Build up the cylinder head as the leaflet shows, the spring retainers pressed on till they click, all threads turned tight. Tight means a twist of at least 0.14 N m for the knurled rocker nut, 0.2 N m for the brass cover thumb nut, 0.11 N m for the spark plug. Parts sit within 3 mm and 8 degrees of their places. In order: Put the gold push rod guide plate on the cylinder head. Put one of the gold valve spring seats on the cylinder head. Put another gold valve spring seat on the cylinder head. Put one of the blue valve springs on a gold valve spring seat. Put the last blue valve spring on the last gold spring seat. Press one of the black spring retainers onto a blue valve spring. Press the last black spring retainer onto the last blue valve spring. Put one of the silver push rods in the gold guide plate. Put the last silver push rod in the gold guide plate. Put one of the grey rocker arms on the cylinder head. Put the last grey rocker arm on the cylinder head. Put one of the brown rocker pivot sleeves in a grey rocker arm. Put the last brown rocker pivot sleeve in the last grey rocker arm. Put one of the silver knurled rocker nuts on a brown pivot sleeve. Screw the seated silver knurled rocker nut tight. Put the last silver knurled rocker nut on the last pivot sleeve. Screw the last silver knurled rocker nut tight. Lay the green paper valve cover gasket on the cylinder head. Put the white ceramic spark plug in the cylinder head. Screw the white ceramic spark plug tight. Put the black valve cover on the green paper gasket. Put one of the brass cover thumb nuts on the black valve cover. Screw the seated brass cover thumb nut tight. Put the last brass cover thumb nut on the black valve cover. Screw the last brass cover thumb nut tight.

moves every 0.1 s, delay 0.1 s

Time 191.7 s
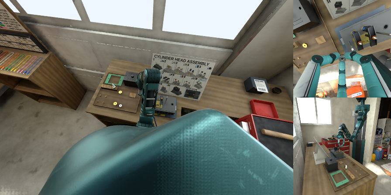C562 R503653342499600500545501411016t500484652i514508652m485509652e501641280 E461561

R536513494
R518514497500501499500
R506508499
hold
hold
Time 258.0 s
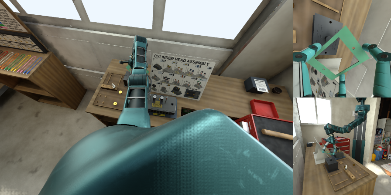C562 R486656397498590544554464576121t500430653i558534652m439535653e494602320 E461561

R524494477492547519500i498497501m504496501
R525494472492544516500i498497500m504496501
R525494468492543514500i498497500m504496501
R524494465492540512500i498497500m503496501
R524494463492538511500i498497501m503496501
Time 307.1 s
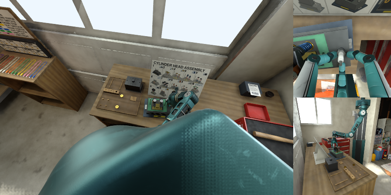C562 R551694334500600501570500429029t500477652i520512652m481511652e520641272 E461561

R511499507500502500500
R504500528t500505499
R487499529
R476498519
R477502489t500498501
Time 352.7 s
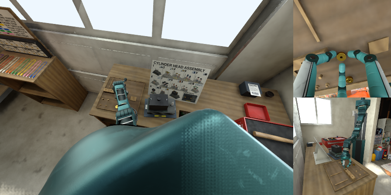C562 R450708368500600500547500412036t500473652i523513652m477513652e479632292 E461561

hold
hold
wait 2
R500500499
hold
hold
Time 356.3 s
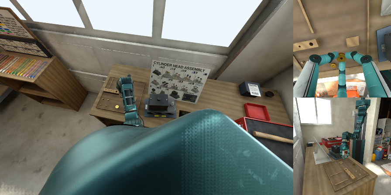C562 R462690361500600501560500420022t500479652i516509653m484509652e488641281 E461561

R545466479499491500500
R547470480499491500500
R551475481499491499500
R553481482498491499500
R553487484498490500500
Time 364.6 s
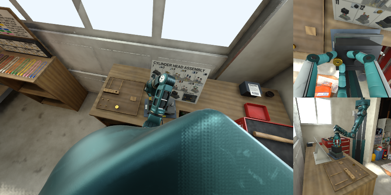C562 R513673343499600499584500446033t500476652i521512652m477513653e507641278 E461561

Rt500499501
hold
hold
hold
hold
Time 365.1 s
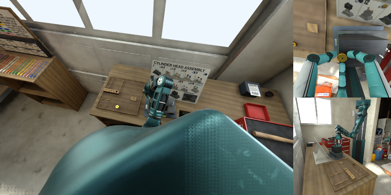C562 R511673342500600500584500446033t500475653i521512652m479512652e506643276 E461561

hold
hold
hold
R489500507
R481500511
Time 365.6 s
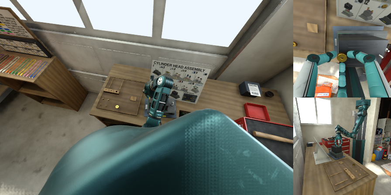C561 R511672342500600500584500446033t500475653i521512652m479512652e507642276 E461561

R487500493
R503500472
R523501475
R533501493i491495498
R522500519
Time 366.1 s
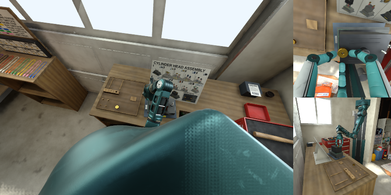C562 R512673337499600500584500446036t500474653i524514653m479512652e505644272 E461561

R505500536t500506498i499499500
R484502528t500512496i501501500
R470501505t500505498
R476500480t500501500
R495500465t500499501m509495498
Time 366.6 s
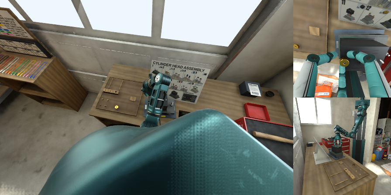C562 R506673344499600499584500446035t500477652i521512652m474515653e504641278 E461561

R519500475m503498499
R532501495i492495498m501500500
R524500522i495497499
R506501537i499499500
R484501527t500511497
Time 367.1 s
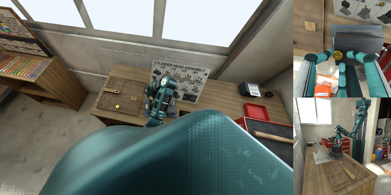C561 R516672343499600500584501446036t500469654i520512652m479512652e509642277 E461561

R468500503
R473500479t500501500
R494501466t500499500m509495497
R519501475m503498499
R533502495i491495497m501500500
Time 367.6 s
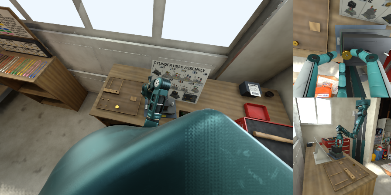C562 R509673338500600500584500446038t500476652i529517655m479512652e505644273 E461561

R524500521i494497498
R506500536i499499500
R484501526t500511497i502501501
R469501503t500504499
R474500479t500501500m507496498
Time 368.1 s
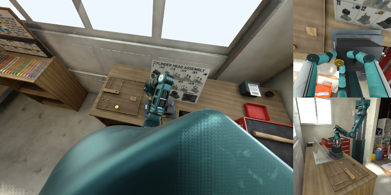C562 R510673345499600499584500446038t500476652i521512652m471517654e506641279 E461561

R493500466m508495497
R518501476m503498499
R533502495t500499500i490494497m501500500
R524500521
R506500536t500504499i499499500
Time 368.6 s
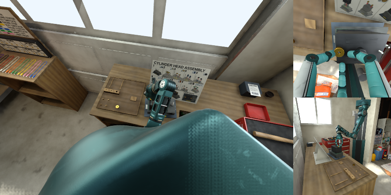C561 R515673339499600500585501447036t500467654i519511651m479512652e508644274 E461561

R484501527t500511497m499500500
R469501504t500505499i502501501
R473500480t500501500m507496498
R492500466m509495498
R518500476m503498499
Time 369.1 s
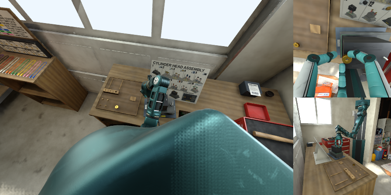C562 R507672341500600501584501446037t500476652i527515654m477513652e504643275 E461561

R534502494i491495497m501500500
R525501520i493496498
R507500536i498499499
R485501528t500511497
R470501506i502501501
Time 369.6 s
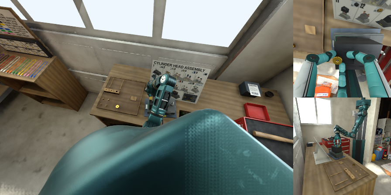C561 R514673346500600499584500446035t500474653i520511652m476514653e508641279 E461561

R480501490t500501500
R500502485501499500500m510495498
R509501490501489500500t500499500m506497499
R507501497500480500500t500499500m502499500
R504501501500484500500m499500500
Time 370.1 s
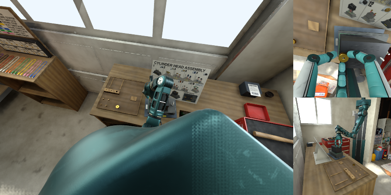C561 R512673342500600500590500456031t500476652i521512652m480511652e508642277 E461561

R502501501
R500501500500499500500
Ri502501501m498501501
Rm498501501
Ri502501501
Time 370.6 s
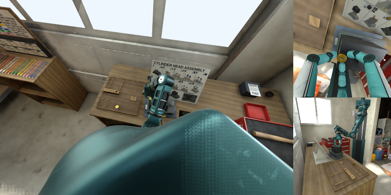C561 R511673342500600501594500465032t500475652i521512652m479512652e508641278 E461561

Rt500503500i498499500m502499500
Rt500505500i496498500m504498500
R501501500499501500500i496498500
Rt500505500i496498500m504498500
Rt500499500i496498500m504498500
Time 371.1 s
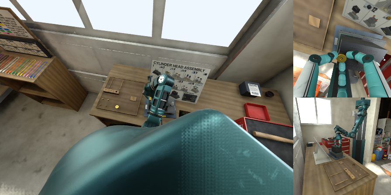C562 R511673342500600500593500464025t500478653i518510652m482510652e507641278 E461561

Rt500499499i496498500m504498500
R500501500500502500500t500506497i494497497m506497497
R500501500500511500500t500519492i481489489m519489489
R500501500500520500500t500528485i470483477m530483477
R500500500500525500500t500530483i467481474m533481473
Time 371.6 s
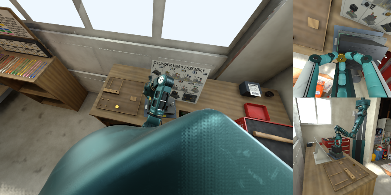C562 R511673342500600500589500455020t500480652i515509652m485509652e507642277 E461561

R500500500500527500500
R500499501500527500500
R500499501500527499500m532482475
R500499501500527499500
R501499501500527499500
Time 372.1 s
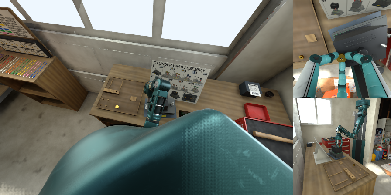C562 R511673342500600499559499419019t500480652i515509651m486508651e504644272 E461561

R502500501500527499500
R503500500500527500500
R503500499500528500500
R503500499500526499500
R503500499500517499500
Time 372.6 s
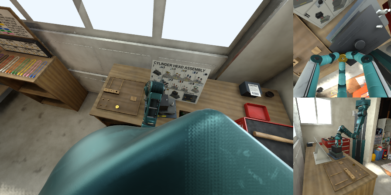C562 R511673342500600500516500401019t500483651i516509652m485509651e501646268 E461561

R502500498i465481472m533482474
Rt500526484i466481472m534482474
Ri467482473m534482474
R501500498500501500500i467483474m535482474
Ri467483474m535482474
Rt500520489i474487482m528486482
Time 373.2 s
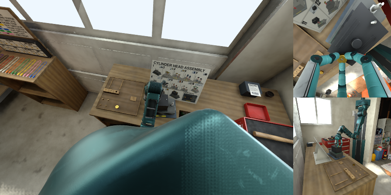C562 R511673342500600500506500400018t500483651i514508651m484509652e500646267 E461561

Rt500507497i490495495m510495495
Rt500499500i501500500m500500501
R500500498t500499500m499500500
Rt500498500i502501500m499500500
Rt500499499m499501499
Rt500498499i503502499m498501499
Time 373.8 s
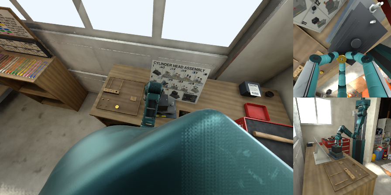C562 R511673342500600500506500400024t500479652i517510652m481511652e500646267 E461561

Rt500498499
Ri502501500
hold
R500500500500497500500t500500501i501501501m499501501
R500500500500479500500t500499501i502501501
R500500500499459500500
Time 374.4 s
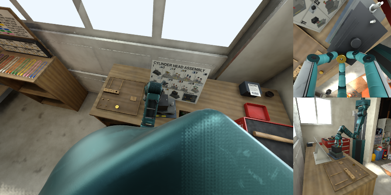C562 R511673342500600500507500400029t500477651i519511652m480512652e500646267 E461561

R500500500500449500500t500499500
R501500500500447501500t500499501
R502501500500447501500
R501500501500451501500
R500500501500469501500
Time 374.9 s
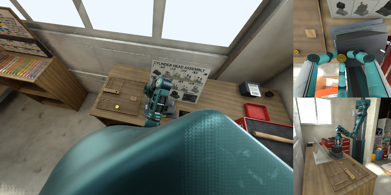C562 R511673342500600500580499440032t500476652i521512652m479512652e506643275 E461561

R500500500500488501500
hold
hold
R499500500499500499500t500504500i498499500m502499500
R499500500t500506500i496498500m504498500
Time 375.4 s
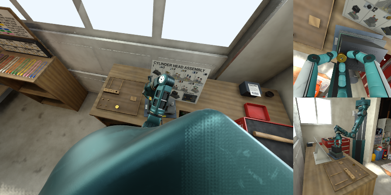C562 R511673342499600500593501464032t500476653i521512652m479512652e508641278 E461561

hold
Rt500501500i496498500m504498500
Ri496498500m504497500
R501500499500502500500i499500500m504497500
R500500499500511500500t500508497i493496497m507496497
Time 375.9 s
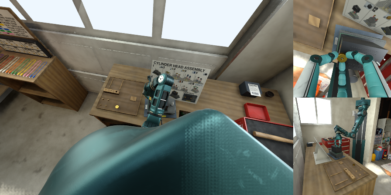C562 R511673342500600499594499465024t500479653i517510653m483510653e507641278 E461561

R500501500500521500500t500519491i480488488m519489488
R500500500500525500500t500529483i469482476m530483476
R500500500501526499500t500531481i466480472m532481473
R501500500501527499500m531482475
R502499500500528500500t500528483i466480473
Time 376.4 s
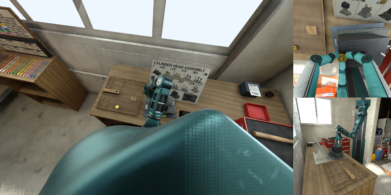C562 R511673341500600499577499436019t500482652i517510652m486508651e506643274 E461561

R501499499500528500500i466480473
R500499498500528500500i468481474m533481474
R500499498500527500500
R500500500501527499500t500529483i469482476
R500500501501528499500i470482476m530482476
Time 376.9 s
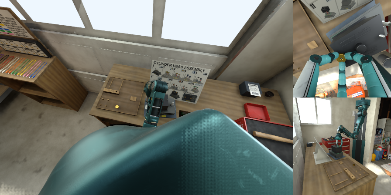C562 R511673341500600499539499408018t500480652i514508651m486508651e502645269 E461561

R501500502500526499500
R501500502500517500500
Rt500531482i470481476m529482476
Ri469481476m529482477
Ri469480476m529482477
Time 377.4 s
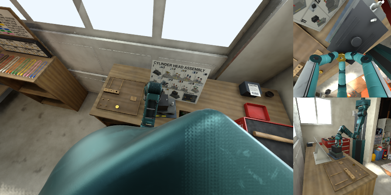C562 R511673341500600500507500400019t500480652i515509651m487508651e500646267 E461561

Ri470480476m529482477
Ri470480476m529482477
R501500501500500500500i470480476m529482477
Ri470480476m529481477
Ri470480476m529481477
Ri470479476m529481477
Rt500527485i474482480m525483481
Rt500512495i488492494m511492494
Rt500499500i500500501m500500501
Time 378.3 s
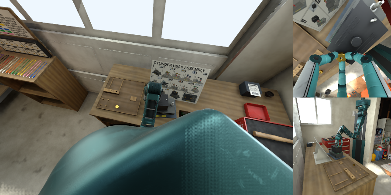C562 R511673341500600500507500400019t500479652i515509651m486508651e500646267 E461561

Rt500499500i501500500m499500500
Rt500498500i501501500m499501500
R500501501t500499499i501501499m499501499
Rt500497499i503502499m498501499
hold
Rt500499500i502501500
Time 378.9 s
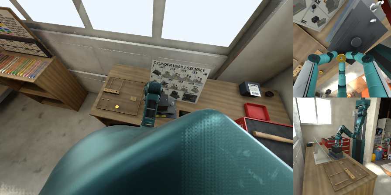C562 R511673341500600500507500400026t500476652i517510651m483510652e500646267 E461561

hold
Ri501501501m497502501
R499493499
R497486499499498499500i502501501
R484484496499491499500m498501501
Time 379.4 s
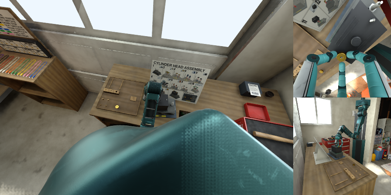C562 R510671341500600500507500400030t500475652i520512652m480511652e500646267 E461561

R467489492500485500500
R453497489500482501500
R445505489500482500500
R443516492500484500500
R445527497499486501500
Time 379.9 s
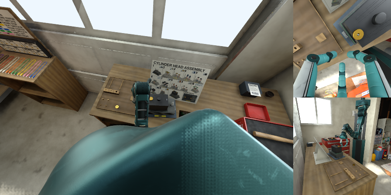C562 R489669337501600500534500406032t500475652i521512652m479512653e496647266 E461561

R447533502499488501500
R447535505500490501500
R446533508500490501500
R445530510501489501500
R446530511501489501500
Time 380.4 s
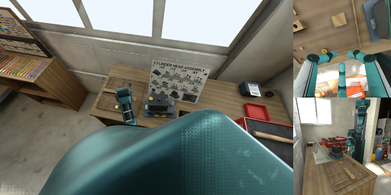C562 R461686339501600499553498415032t500475652i521512652m479512653e489647263 E461561

R451532510500489501500
R465530508500490501500
R482526505501492501500
R494517503
R499506501
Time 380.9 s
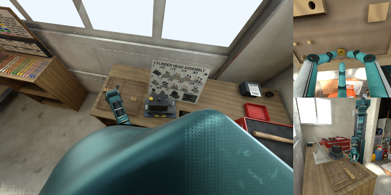C562 R443701342502600499567498426032t500475652i521512652m479512653e483644270 E461561

hold
R500500500500500501500
R500501500
hold
hold
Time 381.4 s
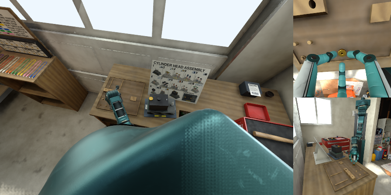C562 R443701343500600499567499426032t500475652i521512652m479512653e483644270 E461561

hold
R500508498500499500500
R500516497501499500500
R500519498
R500517500
R500510501
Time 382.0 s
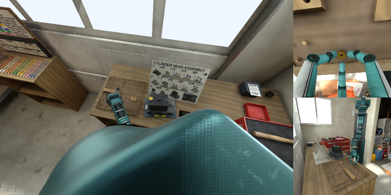C562 R443707342500600500568500426032t500475652i521512652m479512653e483645269 E461561

hold
R500500500
hold
hold
hold
Rt500504500i496498500m505497500
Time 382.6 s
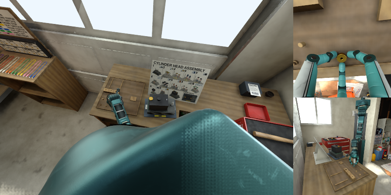C562 R443709342500600500568500426032t500475652i521512652m479512653e483644270 E461561

hold
Rt500504500
Rt500504500i496498500m505497500
Rt500499500i496498500m501500500
Rt500501500i499499500m502499499
Rt500504498i495497497m506496496
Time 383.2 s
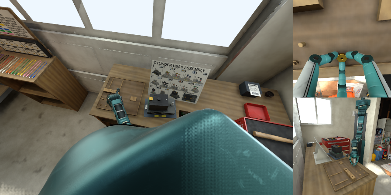C562 R443709342500600500568500426024t500479653i517510653m483510653e483644270 E461561

Rt500506498m507496496
R500493500t500504498m505497497
R501480500i496498498m505497498
R509467500
R521458499500501500500
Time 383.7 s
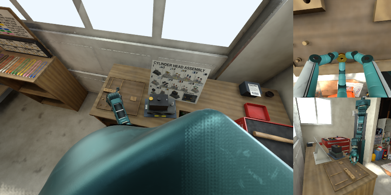C562 R443704342500600501568500426022t500480652i517510652m484509652e483645269 E461561

R534456498499503500500t500504499
R545461498499505500500i495497498m507496497
R552467498499505500500t500505498i494496497
R555472498499505500500
R555474498499506499500
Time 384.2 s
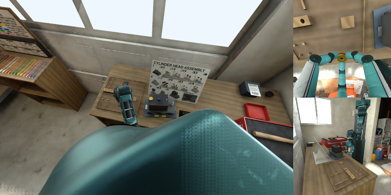C562 R464684341499600500563501422022t500480652i517510652m484509652e489646266 E461561

R556474498500507499500
R556474499500506499500
R557474499499506499500
R558477500499506500500
R559482501499505500500
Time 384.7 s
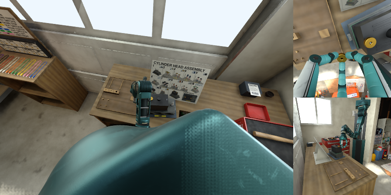C562 R493670340500600501553501415022t500480652i517510652m484509652e497646268 E461561

R561488501499504499500
R562493500500504499500
R561498500500503499500
R559502500500502499500
R550504500500502500500
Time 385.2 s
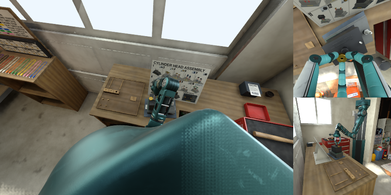C562 R525666341500600500548500412022t500480652i517510652m484509652e508643273 E461561

R537504501
R522502501500501499500
R509501500
hold
R499500500
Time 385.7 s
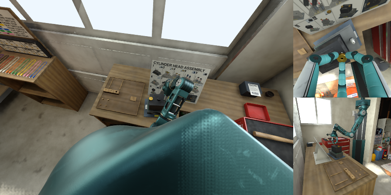C562 R539668340500600500546500411022t500480652i517510652m484509652e515641275 E461561

hold
hold
R499504500
R499509500
R498511499
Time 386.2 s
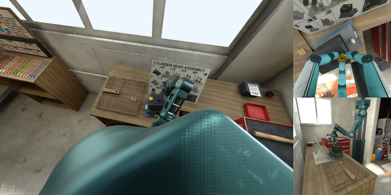C562 R539669341500600500546500411022t500480652i517510652m484509652e515641275 E461561

R499508499
R499505500
Rt500504499i496497498m506496497
Rt500503499i497498499m505496498
Ri495497498m505496497
